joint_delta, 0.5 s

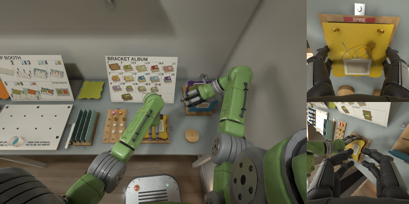R joints 25 -20 90 31 101 -146 119, 472 -211 199, 5 67 -74, 30 -72 -63, 20, tips 18 -18 146, 18 18 147, -18 18 147, -18 -18 147. L joints -34 -13 59 49 40 -118 -111, 425 -38 36, -1 -1 -100, 100 -8 -1, 126, tips 18 73 146, 18 -75 145, -18 -75 146, -18 74 146. Torso joints 763. Base. Head -5 57. Camera 103 -8 796, 54 -5 -84, -9 -100 0

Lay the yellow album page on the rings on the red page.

R478568494510434381375499t500500500i500500500m500500500r500500500 L500503489499492513492500t500507497i500493497m500493497r500507497 B500500500
